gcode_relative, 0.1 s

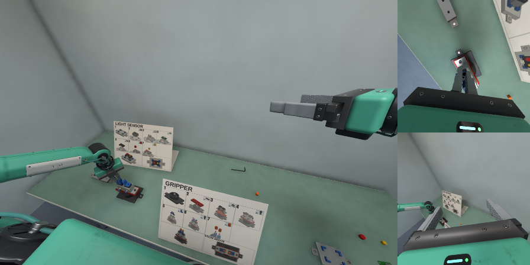R 437 -102 1507, 64 70 -32, 71 -69 -11, 110. L 396 549 991, -1 0 -100, 80 -60 -1, 8. Base. Head 15 40. Camera 137 25 1637, 74 20 -64, 26 -96 0

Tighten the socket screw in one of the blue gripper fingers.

T2 G91 G1 X0.0 Y0.0 Z0.0 A0.0 B0.0 C0.0 S0.4
